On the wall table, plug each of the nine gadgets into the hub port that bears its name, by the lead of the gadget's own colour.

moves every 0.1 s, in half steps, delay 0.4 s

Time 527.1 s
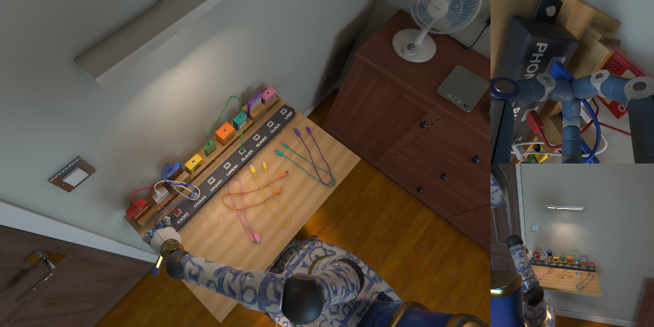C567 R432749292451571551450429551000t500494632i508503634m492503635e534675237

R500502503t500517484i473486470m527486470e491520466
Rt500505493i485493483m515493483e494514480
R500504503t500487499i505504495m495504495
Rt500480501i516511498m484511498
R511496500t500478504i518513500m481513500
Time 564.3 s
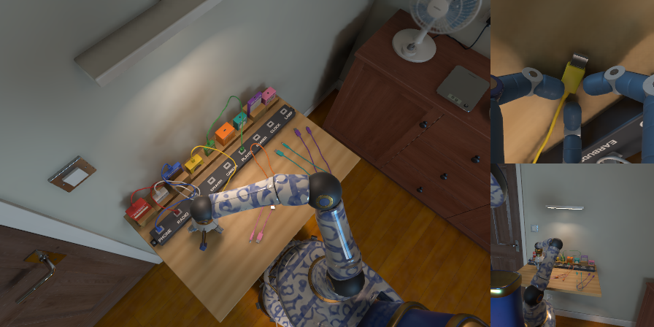C567 R473765298491600505415490551023t500482631i517511633m483510633e556679302

R497482503
R499492501
hold
hold
R501490501493514502500t500495500i504503500m495502500e506494494
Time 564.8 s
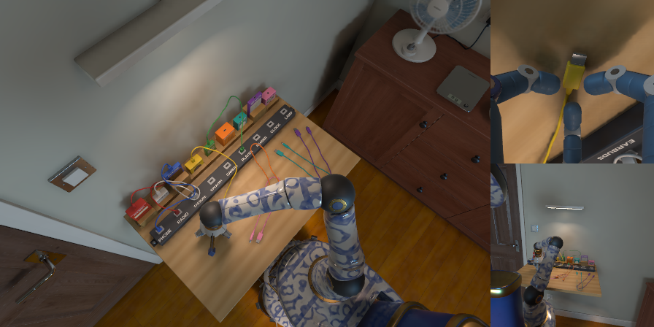C567 R478762295491599505415490551025t500480633i518510633m483510633e560675299

R502480504483530503500t500492500i506504500m493504500e513498504
R503480506470554502500e522518535
R503488506459572499500i504502500e527548570
R503492506452580495500e530572590
R503492508450580491500e530580587
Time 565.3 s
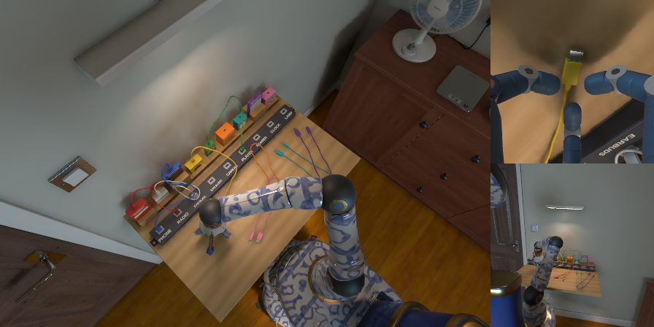C567 R478760295490600500421492560031t500476633i520512633m479512633e562674299

R504494510449580484500e527586581
R504496510449576478500e523592574
R504498510451568476500e518584559
R506500508457556475500e515576545
R507504507471538481500e513560532
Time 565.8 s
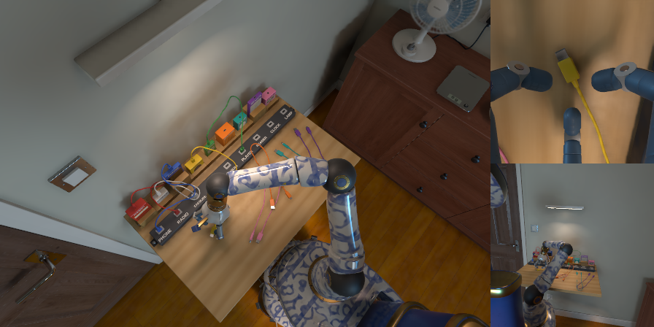C567 R478757296485595471471524593040t500472633i524514633m476514633e568687315

R509508508481522488500e512538520
R506506506491510495500e506516508
hold
hold
hold
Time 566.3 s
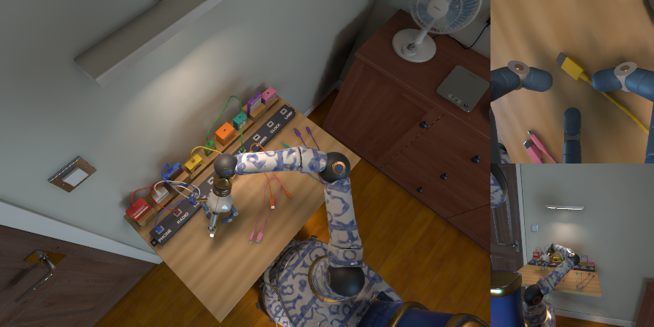C567 R480757298481582446525557578040t500472633i524514633m476514633e573709330

hold
R488508489500490500500t500504500i497498500m503498500
R477516481500482500500t500506500i495497500m505497500
R480520483500486497500
R493516493500494500500t500504500i495497500m505497500
R501516499t500503500i495497500m505497500
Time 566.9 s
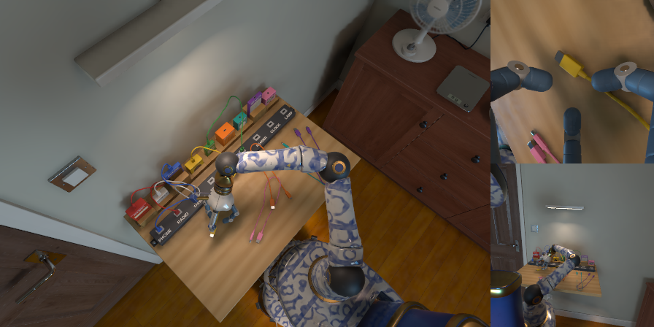C567 R480758297482582445525557578039t500472633i524514633m476514633e572710330

R501516501i495497500m505497500
R501514501t500503500i495497500m505497500
R501512501t500504500i495497500m505497500
R500510503t500504500i495497500m505497500
R500506503t500505500i495497500m505497500
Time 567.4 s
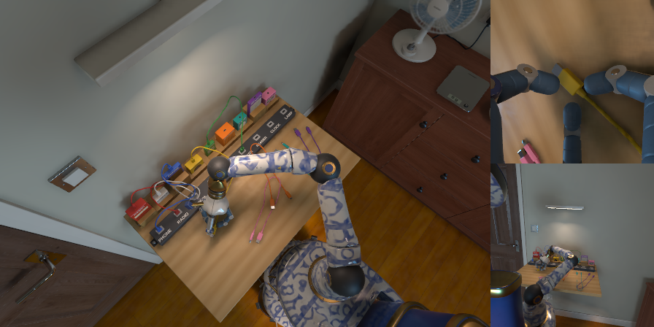C567 R477763295486582444520557579023t500479633i517509633m483510633e567713331

R500506503t500505500i495498500m505498500
R500506503t500505500i495499500m505498500
R500506503t500505500i494499500m506499500
R502506504t500505500i494499500m506499500
Rt500504497i493499496m507499496
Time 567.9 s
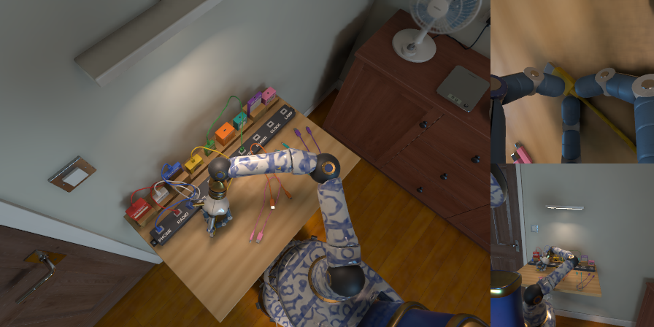C567 R477765296486582444519557580009t500485633i510504633m489504633e567714331

R501508501t500506497i493498495m507498495
Rt500506496i492498494m508498494
R500504500t500506497
R500496500i491498494m509498494
R500486500
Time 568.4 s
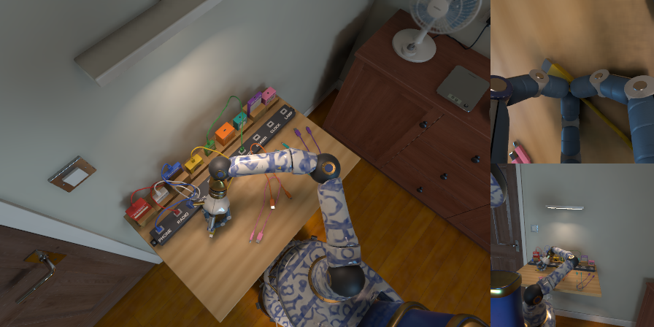C567 R478765297486582444519558579003t500489632i508502634m492502634e567714331

R500472500t500505498i489497493m510497493
R501460499t500505497i489496492m511496492
R501456499i488496491m512496491
R500456500t500506496i487495490m513495490
R500470500
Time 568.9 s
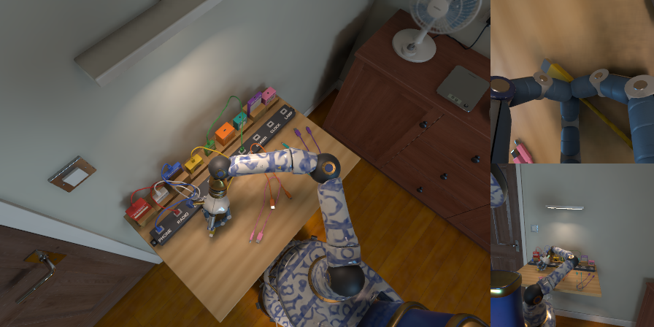C567 R478763297486582444520557580001t500492631i508502634m492502634e567713331

Rt500507496i486494489m514494489
Rt500507495i485494488m515494488
hold
Rt500508494i483493487m516493487
hold
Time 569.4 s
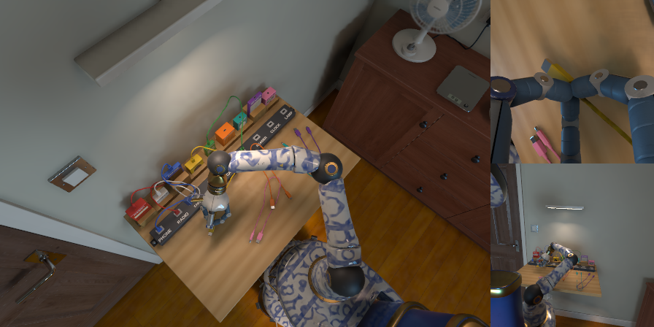C567 R478754297486582444520557579001t500492631i508502634m492502634e567709329

Rt500509493i482492485m517492485
R499502499
Rt500510493i481492484m519492484
Ri481491483m519491483
Rt500511492i480491482m520491482
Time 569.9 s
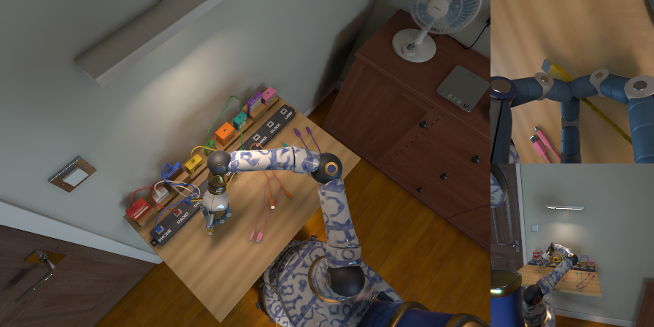C567 R478754297486582444520557579000t500492631i508502634m492502634e567709329

hold
R502488507507500501500t500512491i479490481m521490481
R506470517519500507500i478490480m522490480
R512458531537500516500
R519456546559498526500t500513490i477489478m523489478
R522460558574494530500
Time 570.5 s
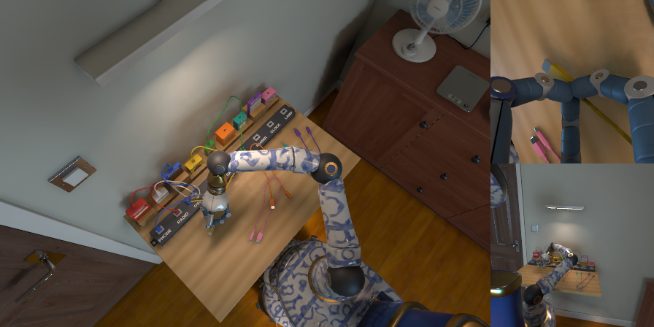C567 R478754297486582445520557580000t500493631i508502634m492503634e567709329

R522466560583488529500t500514489i476488477m524488477
R521474562584482525500i475488476m524488476
R521478565584476519500t500515488i475488475m525488475
R521482567582472512500t500516487i474488474m526487474
R520486572579468507500i474487473m526487473
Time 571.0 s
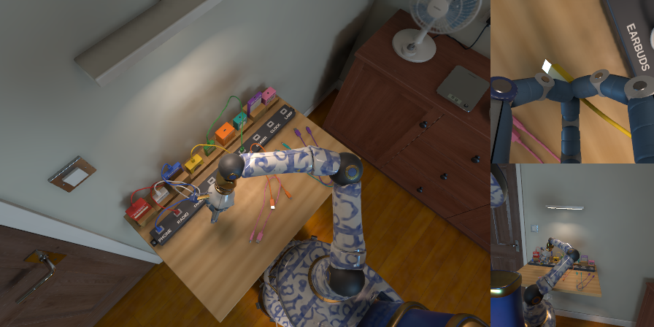C567 R481745307472594480511524596000t500493631i508502634m492503634e579694322

R521488579576462501500t500517486i473487472m527487472
R522490587571458496500i473487471m527486471
R520498589559460493500t500518485i472486470m528486470
R516506587548464491500
R510514573531476491500t500518484i471486468m528486468
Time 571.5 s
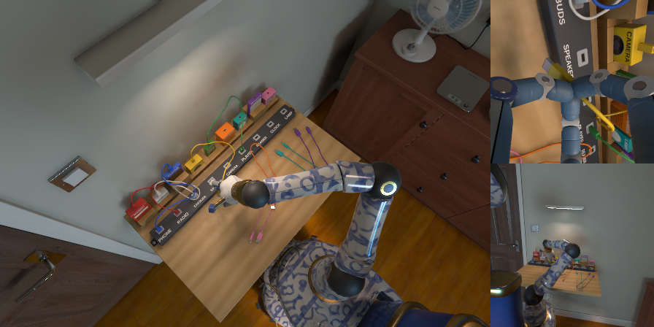C567 R486740326455580539490452587000t500493631i508502634m492503634e594680309

R503520552515488495500
R498518528506496500500
R499510513
R500504503500500500500
R500500500
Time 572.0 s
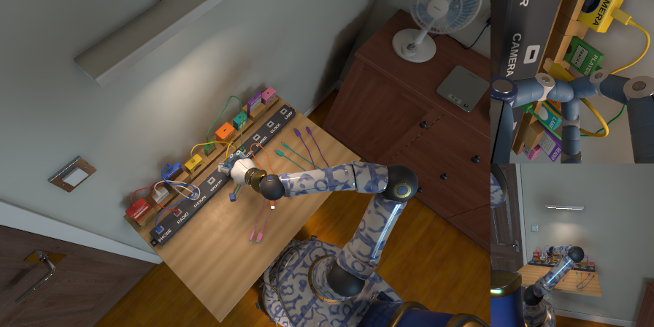C567 R490740350443560556461420546000t500493632i508502634m492503635e605684310

hold
hold
hold
hold
hold
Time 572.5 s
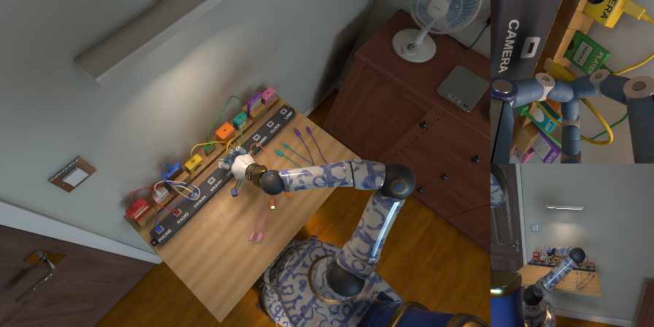C567 R490742352442559557461419544000t500493632i508502634m492503635e604685311

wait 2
R498514493496506493500
R497526489493512487500
R497526492496510490500
R500520500
R500512506
